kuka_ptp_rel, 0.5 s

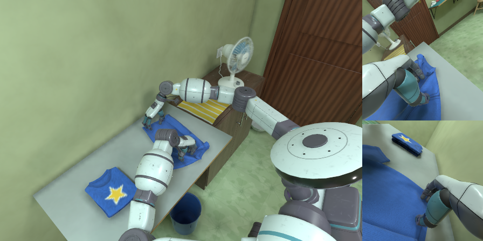R joints 120 37 -82 62 -67 67 128, 935 -202 21, 1 1 -100, 33 94 1, 53, tips 21 21 153, 30 94 154, 6 94 154. L joints 109 28 -72 104 95 -70 -29, 642 -107 21, 0 0 -100, 19 98 0, 48, tips 21 -23 153, 30 -92 155, 6 -91 155. Torso joints 287. Camera 267 518 970, 40 -61 -69, -84 -54 0

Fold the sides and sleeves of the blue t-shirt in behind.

R: PTP_REL {A1 -0.14, A2 0.49, A3 0.10, A4 0.19, A5 0.08, A6 0.12, A7 -0.32}
R: GRIP(38.7)
R: SET_thumb({thumb_x 0.1, thumb_y 2.7, thumb_z 0.0})
R: SET_index({index_x -0.1, index_y -5.1, index_z 0.0})
R: SET_middle({middle_x 0.1, middle_y -7.1, middle_z -0.1})
L: PTP_REL {A1 0.03, A2 -0.65, A3 -0.10, A4 -0.19, A5 -0.33, A6 0.08, A7 0.46}
L: GRIP(30.7)
L: SET_thumb({thumb_x 0.1, thumb_y -6.1, thumb_z 0.1})
L: SET_index({index_x -0.1, index_y 7.7, index_z 0.1})
L: SET_middle({middle_x 0.0, middle_y 7.4, middle_z -0.1})
